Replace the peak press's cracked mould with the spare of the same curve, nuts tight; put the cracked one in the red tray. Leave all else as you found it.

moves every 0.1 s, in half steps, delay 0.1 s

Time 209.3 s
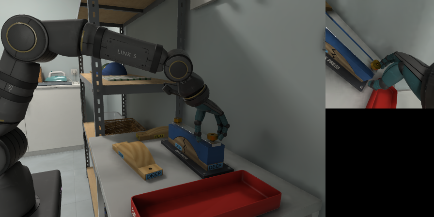C512 R528549384500600499593500538051t513509604i515576605m504570605e428489365

R456500548i502492501
R455500514i501497500m501492500
R463498484m500492500
R480498456i500501500m500498500
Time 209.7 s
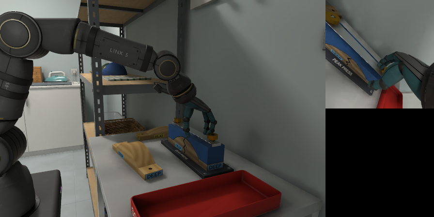C512 R521549391500600499592500538048t513509604i518569605m504570605e423487367

R498500436
R521500428m499501500
R541502431m498503500
R551504460m498505501
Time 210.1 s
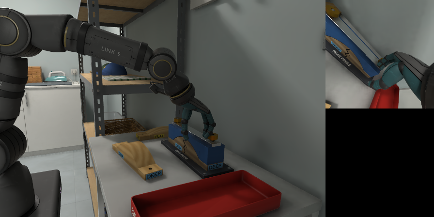C512 R521548382501600500592500539047t513509604i518569605m504567605e420486365

R549502489m499502500
R536502519i500504500
R516500541
R495500560
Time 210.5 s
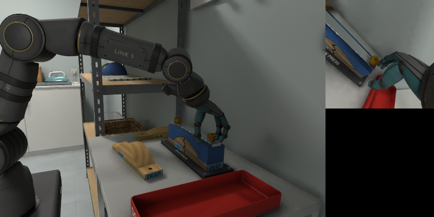C512 R528548380500600499592500538048t513509604i516568605m503570605e428489365

R477500573
R462500567i502497500
R456500548i502493500m501497500
R456500516m502492500
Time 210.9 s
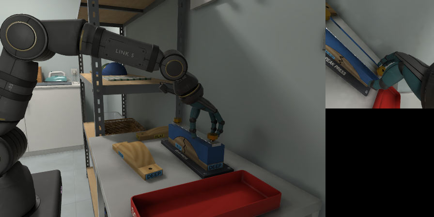C512 R525548390500600499592500538053t513509604i517571605m502577605e426488367

R463498484i500499500m502491500
R479498455m501497500
R498500436m500499500
R522500430m499501500
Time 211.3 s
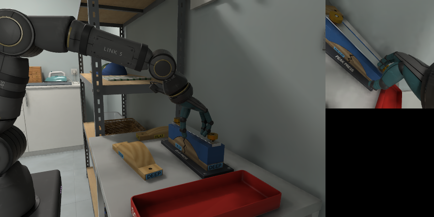C512 R519548388501600500592500539048t513509604i518570605m506568605e420486366

R542502432m497503500
R550506458m498505500
R548504487m499503500
R533502518i500503500m500501500
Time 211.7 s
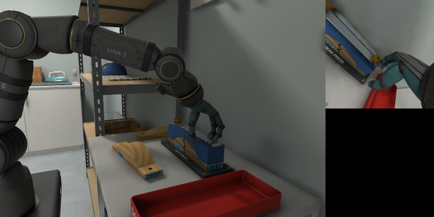C512 R525548378500600500592500539047t513509604i518568605m503569605e424488364

R516500541
R496500558
R478500570
R464500562
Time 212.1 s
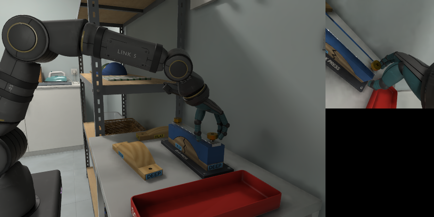C512 R528548385500600500593500538052t513509604i516576605m503571605e428489366

R457500543i501493501m501495500
R458500510i501497500m500493500
R465498483i500499500m500494500
R480498456m500499500
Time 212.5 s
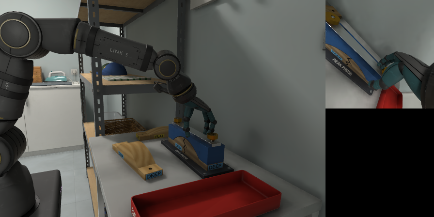C512 R521548391500600499592500538048t513509604i518569605m504569605e423487367

R497500437
R521500431m499502500
R541502435
R550504462m499505500
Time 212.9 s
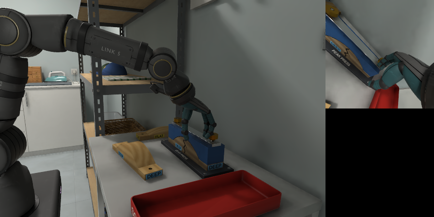C512 R521548381500600500592500539047t513509604i518568605m504568605e420486365

R550502488i500503500m500501500
R550500511i500503500
R545498527i500501500
R530498545
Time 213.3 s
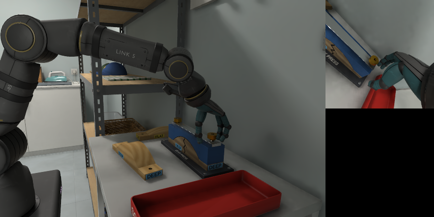C512 R530548380500600500592500538049t513509604i518570605m503570605e430490365

R513500555
R501498543
hold
hold
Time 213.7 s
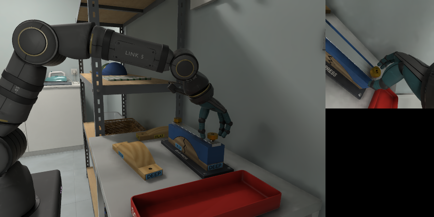C512 R532548387500600499592500538048t513509604i518570605m503570605e431491367

hold
R500500500
hold
Rt500506500i500494500m500495500
Rt500512500i500489500m500489500
Rt500512500i500488500m500488500
Rt500511500i500488500m500488500
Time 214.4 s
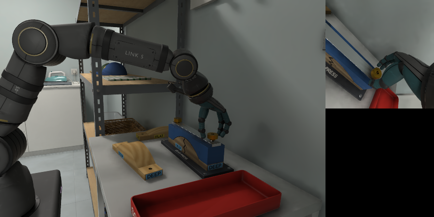C512 R532548388500600499592500538039t513513604i518565605m503565605e431491368

Rt500509500i500495500m500495500
Rt500498500i500499500m500499500
Rt500504499i500496499m500499499
Rt500510497i500492497m500496498
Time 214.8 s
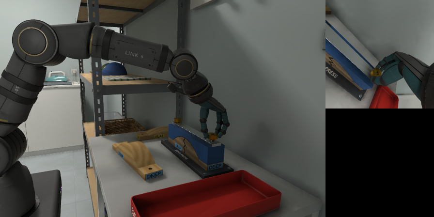C512 R532548388500600500592500538025t513520605i518558606m503557606e431491368

Rt501515496i499489497m500495498
hold
R502494499t501515496i499489497m500493498
R502486499
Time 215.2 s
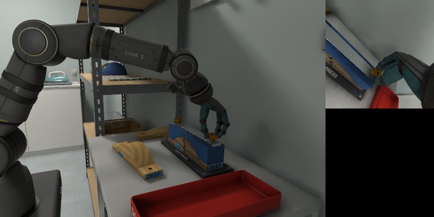C512 R532548388500600500592500538022t513522604i517556605m503557605e431491368

R501474497
R499462498m501494498
R482462489
R454476471
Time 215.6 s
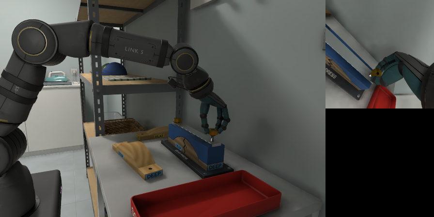C512 R532544387500600500592500538021t513522604i517555605m503556605e431491368

R429502455
R414532445
R416562449
R423588454
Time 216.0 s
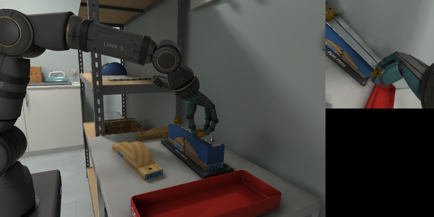C512 R520545380501600500592500538021t513521604i517555605m504556605e421487365

R433602460
R443608464
R453596469
R467578478
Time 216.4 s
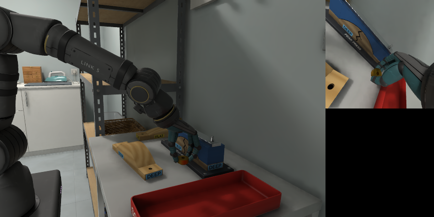C512 R509562374500600500592500539021t513521604i517555605m504556605e414485363

R480554486
R492532493
R498516497
R500506500
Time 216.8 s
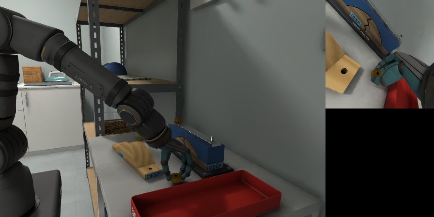C512 R505571371500600500592500538021t513521604i517555605m504556605e414485362

hold
hold
Rt500512497i500492498m500496499
R500498500t500504499i500497499m500499499
R500496500t500499500i500501500m500501500
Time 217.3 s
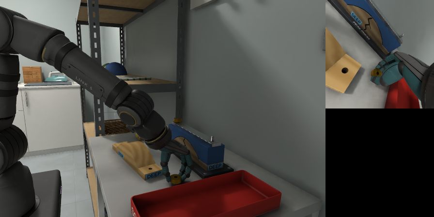C512 R505571371500600499592500538022t513521604i518555605m504556605e415485362

R500494500t500499500i500501500m500501500
R502488499t500498500i500502500m500502500
R501476502t500498500i500502500m500503500
R503452510t500495500i500506500m500506500
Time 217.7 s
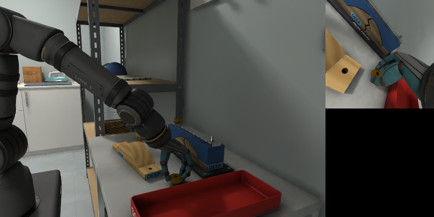C512 R505570371500600500592500538026t513519604i518557605m503558605e414485362

R504430523t500490500i500511500m500511500
R505418545i500510500
R507418569
R508428592
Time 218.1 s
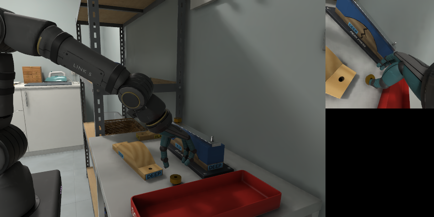C512 R506559376500600500592500539045t513510604i518568605m503568605e409484362

R511442609
R512452619
R514460626
R513462628
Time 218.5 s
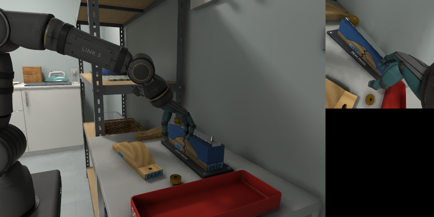C512 R507550392500600499592500539048t513509604i518569605m503569605e410484364

R514466630
R514466630
R514468630
R512470622
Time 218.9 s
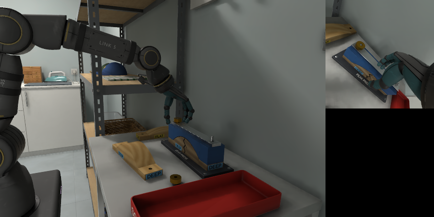C512 R509544413500600499592501539048t513509604i518569605m503569605e416485369

R510474611
R508486583
R506500554
R503512526
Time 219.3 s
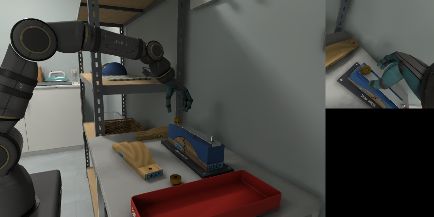C512 R511539433500600499592501538048t513509604i518569605m503569605e424489376

R500518509
R503516501
R502512499
hold
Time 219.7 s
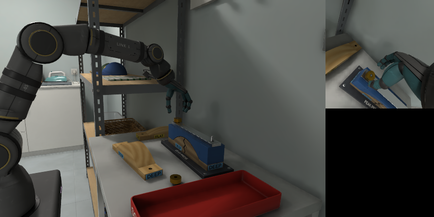C512 R511542436500600499592500539048t513509604i518569605m503569605e425490377

R501502497
hold
hold
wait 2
R501498497
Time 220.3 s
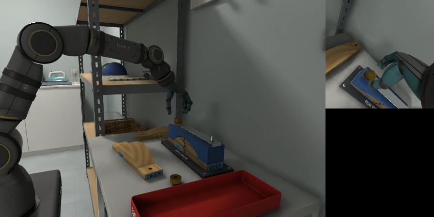C512 R511542436500600500592500539048t513509604i518569605m503569605e425490377

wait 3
R501508490
R502516478
R502526467
R500532463
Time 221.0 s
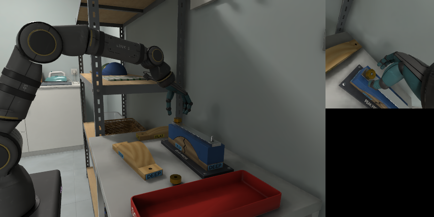C512 R512544435500600500592500538048t513509604i518569605m503569605e425490377

R501530469
R500522479
R491512500
R481506520
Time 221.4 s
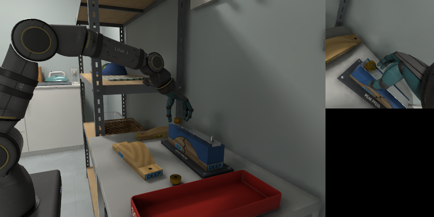C512 R512548429500600500592500539048t513509604i518569605m503569605e423489375

R471502535
R466500542
R461500545
R462500547i501494500
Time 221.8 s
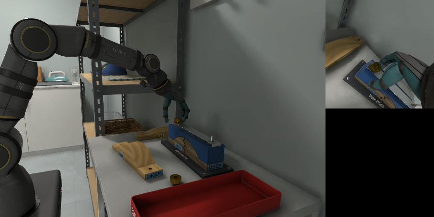C512 R508549434500600499592500538051t513509604i517574605m503570605e422488376

R480500546i501494500
R510500538i500498500m502489499
R540500502m501491499
R554500462i500501500m500498500
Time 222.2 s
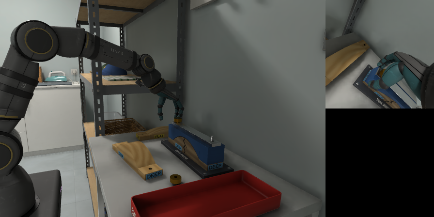C512 R505549441500600499592500538048t513509604i518569605m503570605e423489378

R543498430i500501500m500501500
R522498421
R497498451m500502500
R482498492
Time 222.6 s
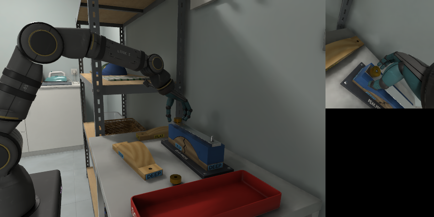C512 R512549433500600500592500539048t513509604i518569605m504569605e425490376

R471498526
R464500541
R461500545
R462500547i501494500
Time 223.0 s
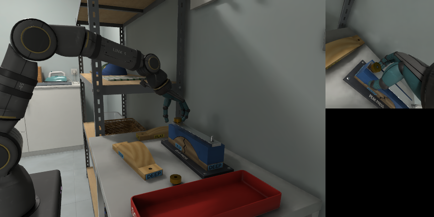C512 R508549434500600500592500538053t513509604i517575605m503573605e422488376

R482500545i500494500m501493500
R511500535i500498500m501489500
R541500500m500492500
R552498466i500501500m500499500
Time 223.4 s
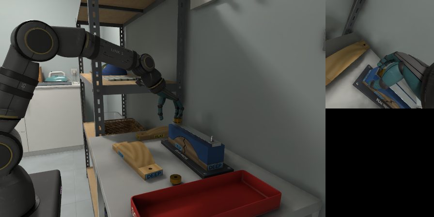C512 R505549441500600499592500538048t513509604i518569605m504570605e423489378

R542498456
Rm500502500
hold
hold
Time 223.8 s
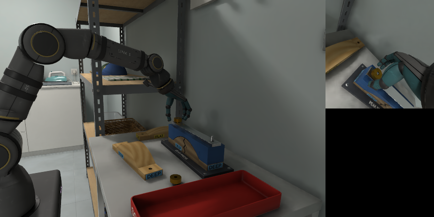C512 R511549436500600500592500539048t513509604i518569605m504569605e426490378

hold
R500500472
R497500451
R487500461
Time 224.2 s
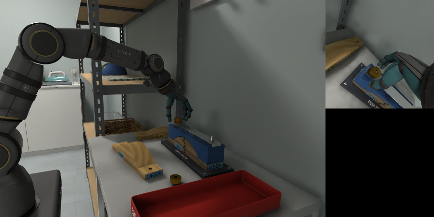C512 R512549434500600500592500539048t513509604i518569605m504569605e426490377

R475498496
R467498535
R464500555
R461500557
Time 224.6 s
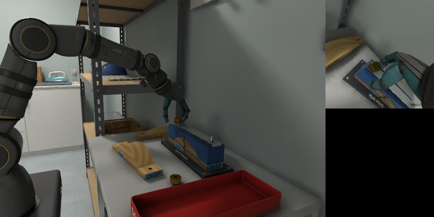C512 R508549433500600500592500538051t513509604i517575605m504570605e422488375

R457500545i501493501
R456500516i500497500m501492499
R463498484i500499500m500491499
R479498455i500501500m500497500
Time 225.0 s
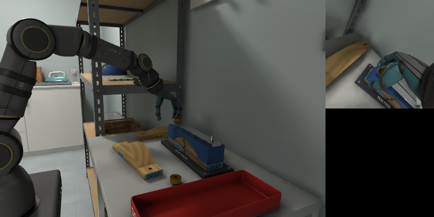C512 R501549439500600500592500538048t513509604i518568605m504570605e420488377

R498498436m500500501
R522500430
R543502434
R551504460m498504500
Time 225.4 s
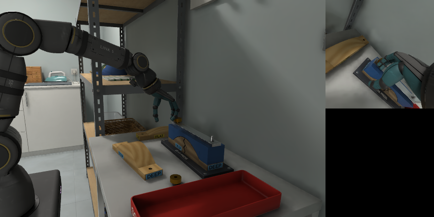C512 R501548430501600500592500539047t513509604i518569605m504568605e416486372

R549502486m499502500
R535502517i499505500
R518500540
R496498558i500502500
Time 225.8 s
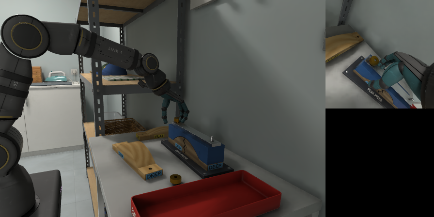C512 R508549428500600499592500538048t513509604i517569605m503570606e420487373

R479498569
R464500566i502498500
R456500548i502494500m501498499
R456500516m502493499
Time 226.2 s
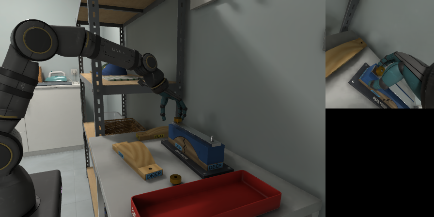C512 R505549438500600500592500538053t513509604i517572605m502576606e422489377

R461498483m502492499
R479498455m500497500
R498498436
R522500430
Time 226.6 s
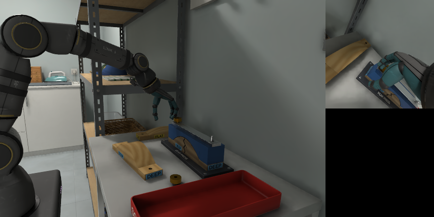C512 R499548436501600500592500539048t513509604i518570605m505568605e417487375

R542502432m498503500
R551504460m498504501
R549502486i499503500m500502500
R535502517i499505500
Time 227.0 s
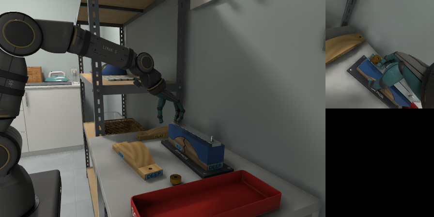C512 R505548427500600500592500539047t513509604i518566605m503569605e417486372

R516500541
R494498559i500501500
R479498569
R463500565
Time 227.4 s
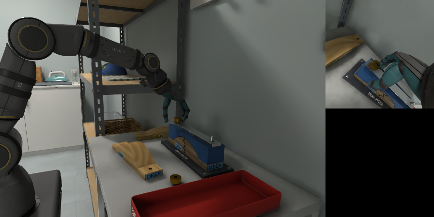C512 R508549433500600499593500538051t513509604i515575605m503570605e421488375

R457500545i502493501
R455500514i501497500m501493500
R463498484i500499500m501492500
R479498455m500497500
